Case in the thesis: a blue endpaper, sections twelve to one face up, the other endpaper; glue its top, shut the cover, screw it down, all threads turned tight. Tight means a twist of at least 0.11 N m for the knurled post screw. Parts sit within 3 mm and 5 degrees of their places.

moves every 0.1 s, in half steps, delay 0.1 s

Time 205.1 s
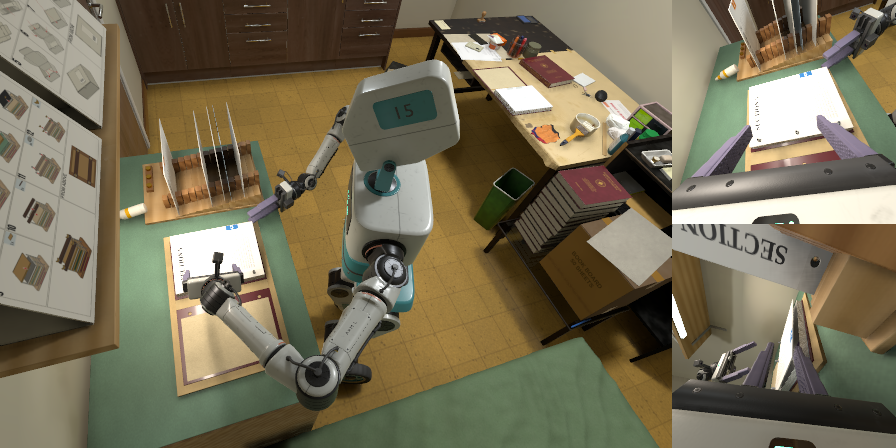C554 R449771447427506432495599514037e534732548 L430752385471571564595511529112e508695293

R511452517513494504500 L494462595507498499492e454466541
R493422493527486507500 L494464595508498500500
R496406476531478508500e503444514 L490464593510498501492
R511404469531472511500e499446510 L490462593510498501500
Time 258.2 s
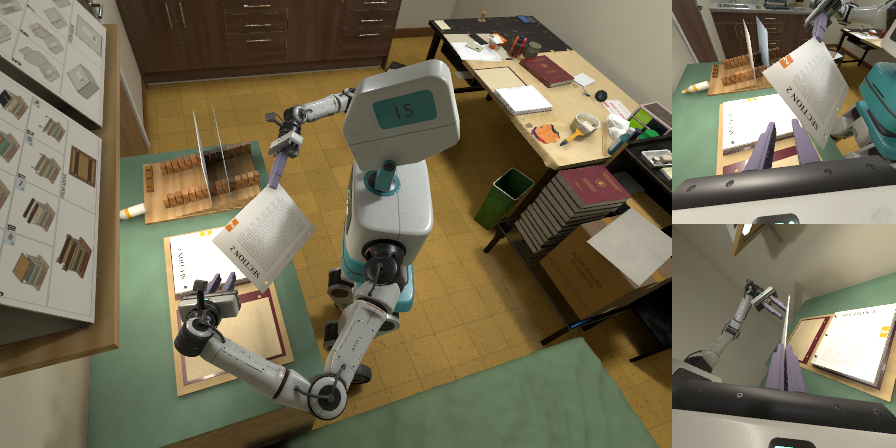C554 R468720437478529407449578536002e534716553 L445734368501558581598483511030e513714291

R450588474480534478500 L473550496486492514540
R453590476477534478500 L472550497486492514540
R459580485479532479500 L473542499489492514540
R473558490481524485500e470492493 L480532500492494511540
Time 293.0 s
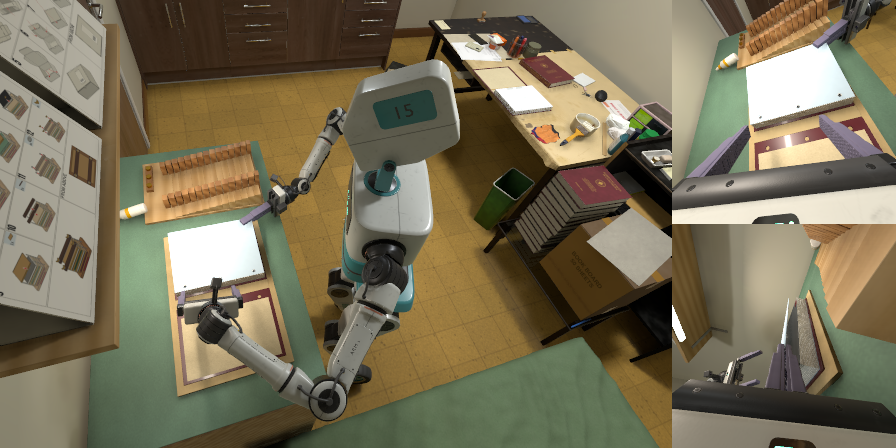C554 R442771440428505431496599511009e525733544 L430759368472571564595515526128e516727293

hold
hold
R511500514 L521488496497500494500
R524500529 L544474490496498490500
R531500536 L563460484493498487500
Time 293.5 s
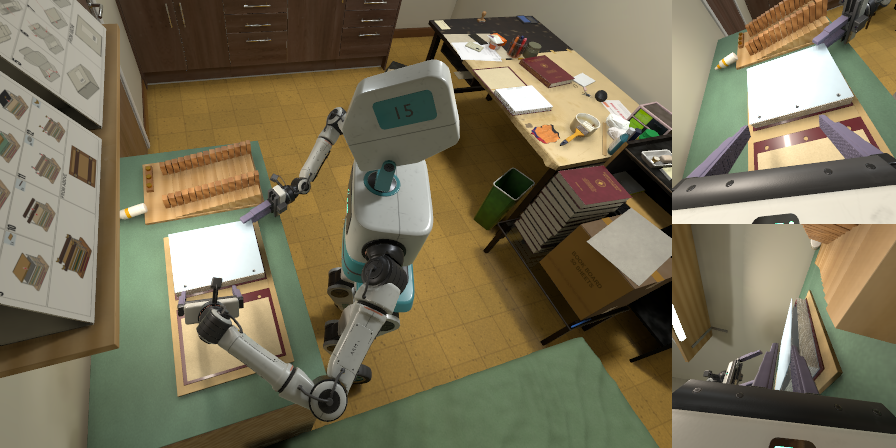C554 R443771441428505431496599511022e526732545 L432758368473572564596513526128e516726292

R531498534 L578454481491500483500
R527488538499500499500 L583454475491500483500
R520472539496504496530 L583456472490498485500
R485446536487512493500 L583456470490498485500
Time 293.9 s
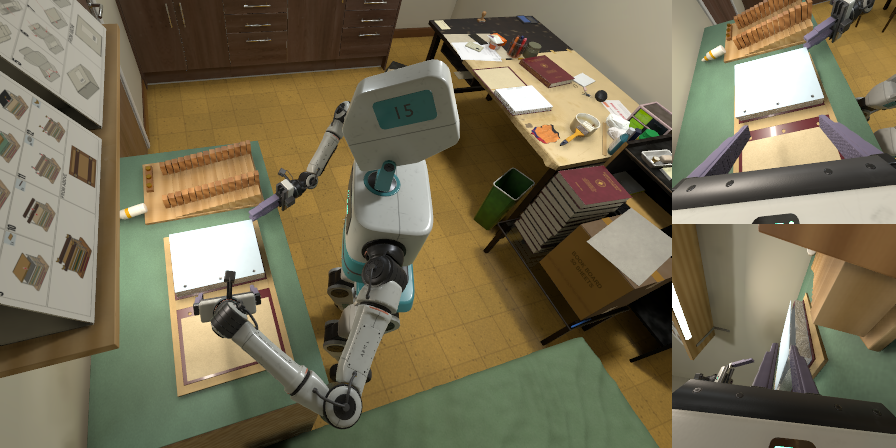C554 R450770449427505431496599511022e533727550 L448749363480578559596505527128e523717287

R448424530479520487500 L583454470491500486500
R432416532473524482500 L580454470494500486500
R434416536472526478500 L582454471497498489500
R437424542469528475500 L579448474503498491500
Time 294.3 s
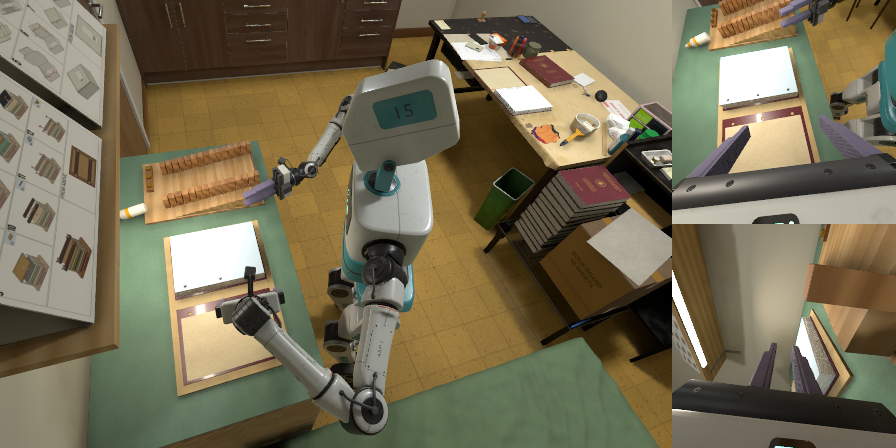C554 R442755456419503441506600496039e536722552 L465739356487584553596497528128e534706282

R444436546469528472500e489466503 L575446478507498493500e593430502
R448450553471526469500 L559452485511498497500
R454464558473526468500 L542462491511498500500
R458478563473528468500 L521478496507500499500
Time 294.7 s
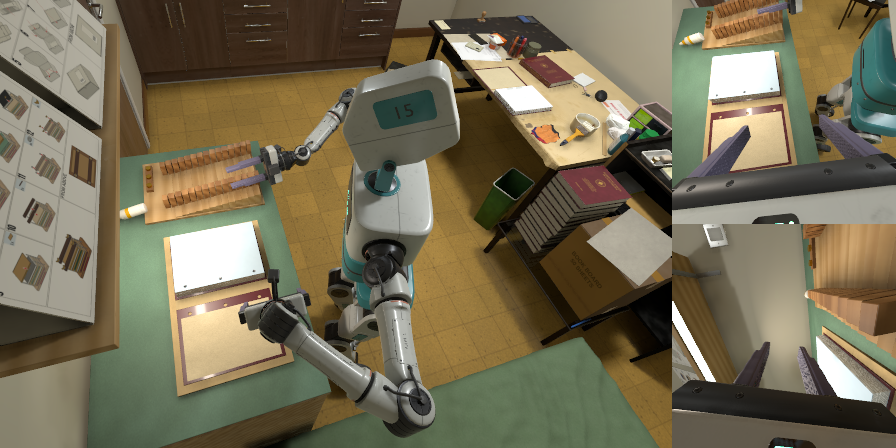C554 R429740467410509457523593471052e534715553 L481728351489582556595492530128e554691282

R461490568473528468500
R461500577474530466500
R467506580476528468500 L500500500
R477510570481524473500
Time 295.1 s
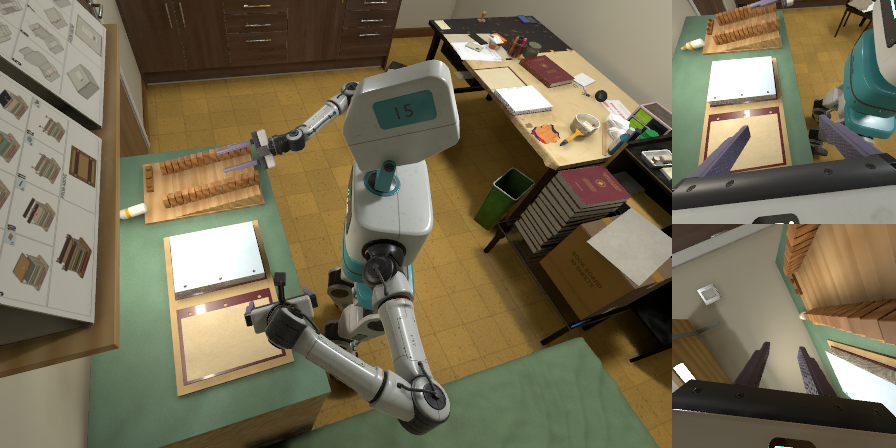C554 R420737482407524473535578448052e535709554 L484725351490580558595490530128e558689283

R485510552486518480500
R492506528491510489500
hold
hold
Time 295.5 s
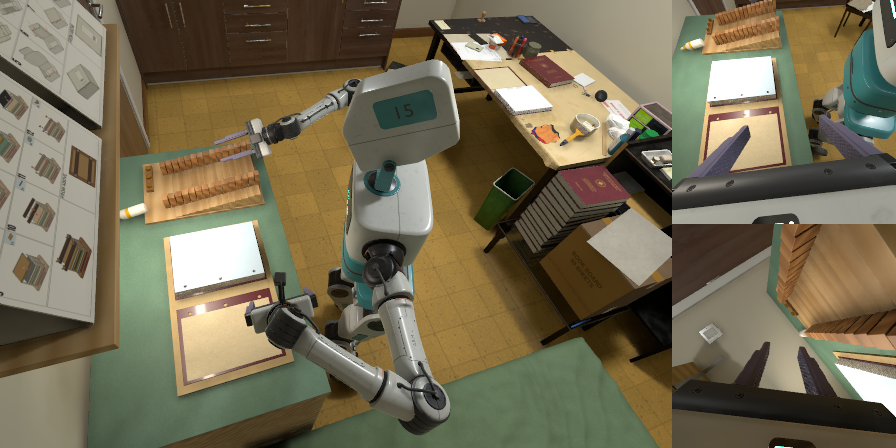C554 R417739493408535482538565434052e536706554 L484725351490580558595490530128e558689283

hold
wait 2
R499502499
hold
R500502500
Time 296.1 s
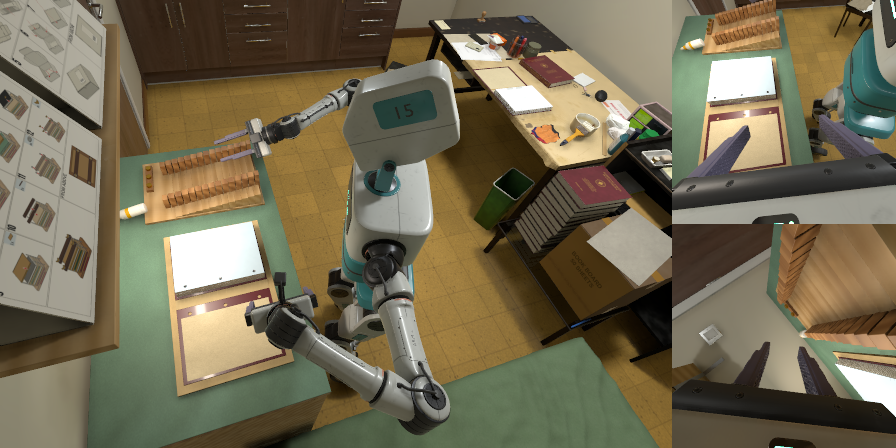C554 R417739493408536482538565434052e535706554 L484725351490580558595490530128e558689283

hold
hold
hold
B500500506
B500500516
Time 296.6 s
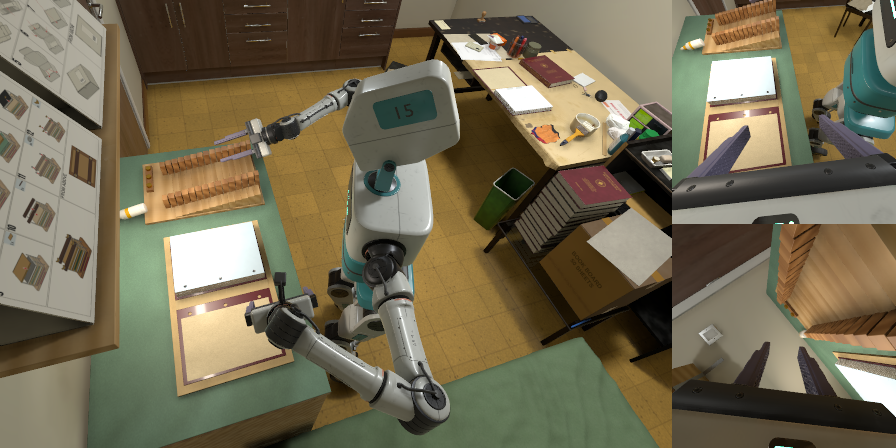C554 R417739493408536482538565434052e535707554 L484725351490580558595490530128e558689283

B500500528
R500498497 B500500539
L501500499 B500500549
R499500499 B500500557
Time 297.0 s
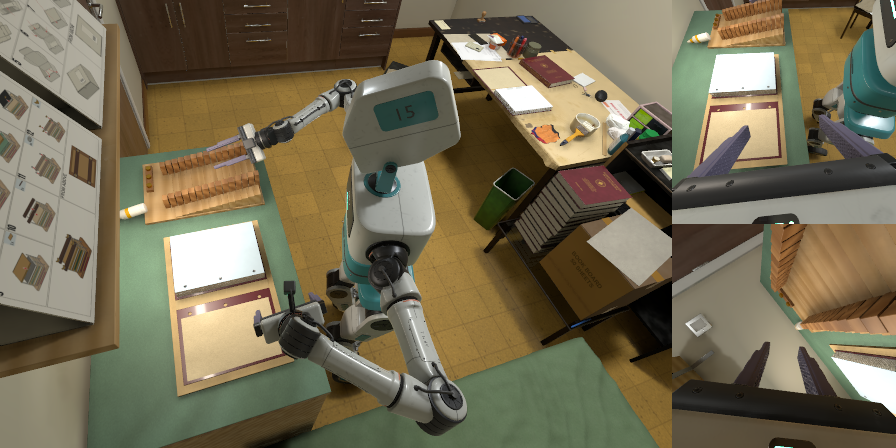C554 R411739481410536475543565438052e525707551 L489725345485581557592490538128e569689283

R499500499 L501500499500498500500 B500500564
R500500497 B500500570
B500500575
B500500577
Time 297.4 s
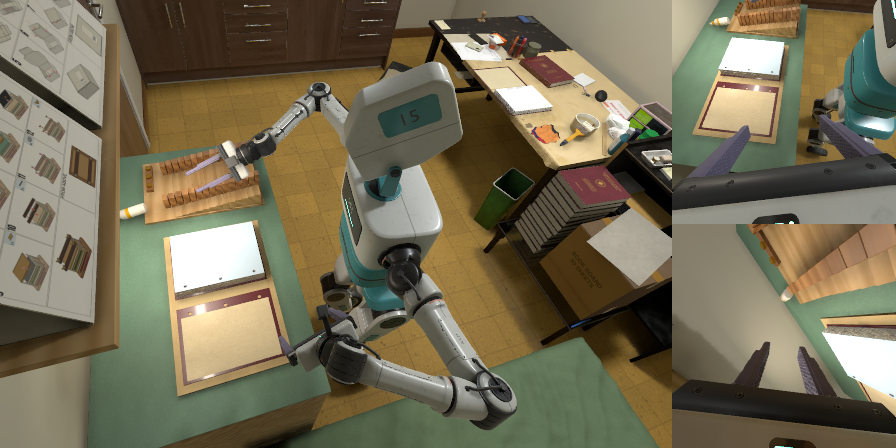C554 R402739451417536458554565447052e499707541 L505725331474580553583490555128e595688287

B500500577
R500500500 B500500575
B500500572
B500500568
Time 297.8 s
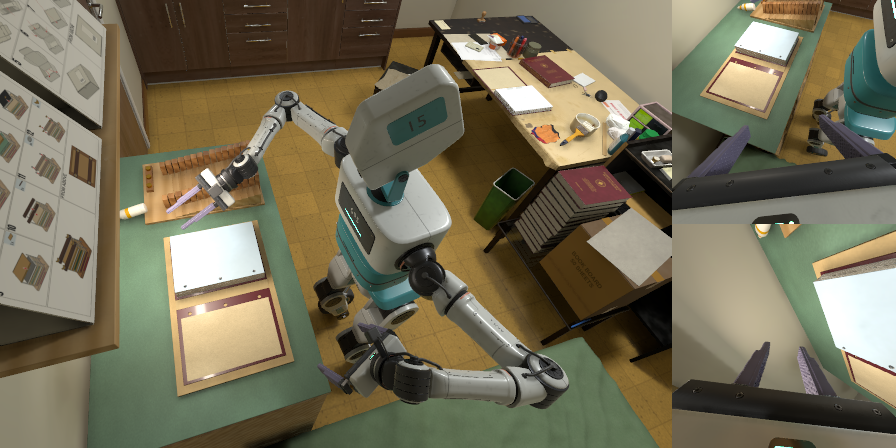C554 R399739411429536440565565461052e472707522 L527725320462580546568490573128e625688298

B500500562
B500500554
R500500503 B500500544
B500500534
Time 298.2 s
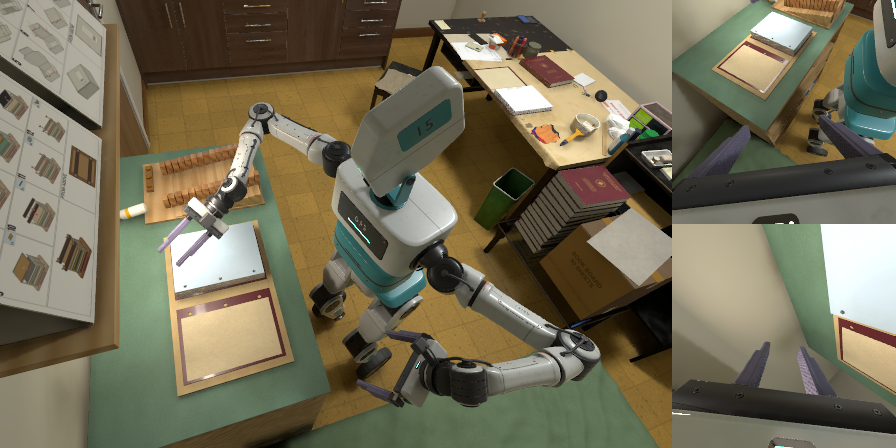C554 R403739380441536427571565474052e454707503 L547725315454580538552490585128e647688312

L499500501 B500500523
R499500501 L497500500500502500500 B500500511
R499500504 L497500500
hold
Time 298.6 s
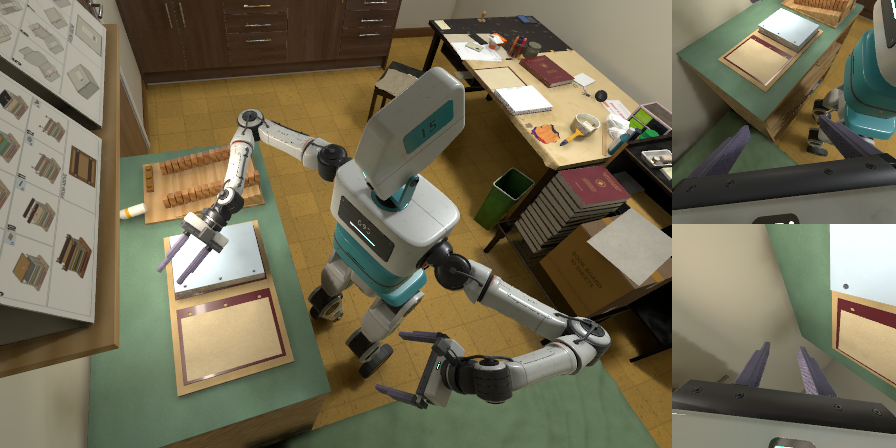C554 R407739368447536423573565480052e448707495 L554725314451580534546490588128e655688318

R500500500
hold
hold
hold
R480508517501506490500
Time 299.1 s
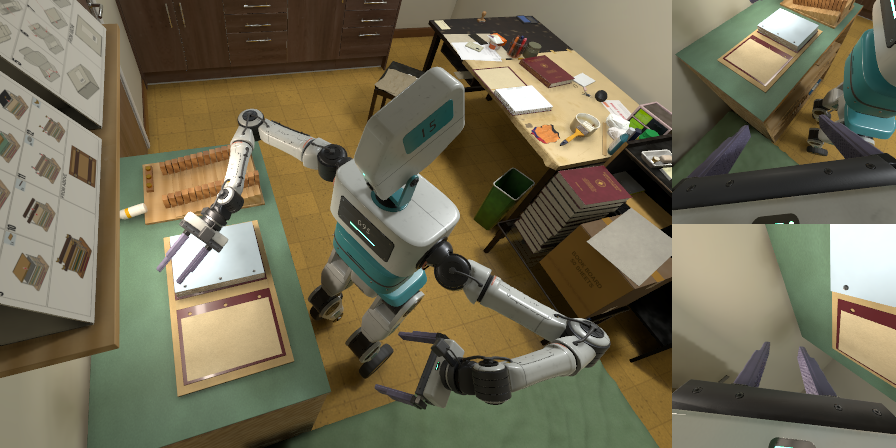C554 R406739369447536423573565480052e449707495 L554725314452580535547490588128e655689317

R458516534504512479500
R438520551504518470500
R426522564502524463500
R420524570501526465500
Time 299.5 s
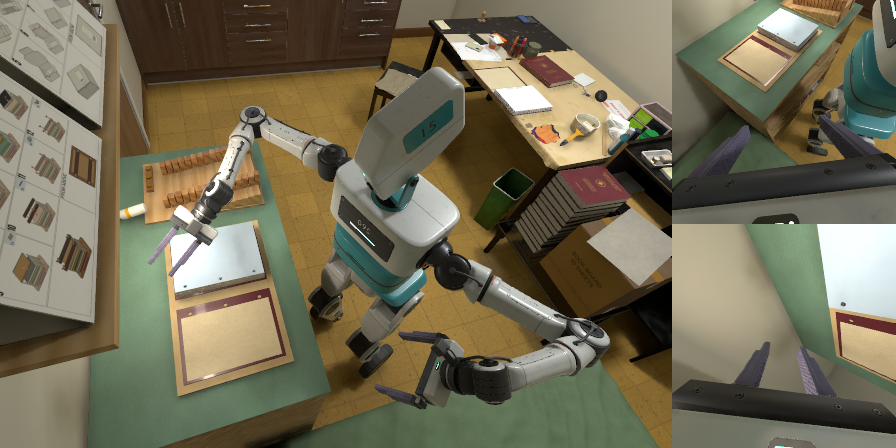C554 R396742377446546429581552473052e450705497 L554725314452580535547490588128e655689317

R419522571500528469500
R422524574498530470500
R424524577498530473500
R430526580500530475500
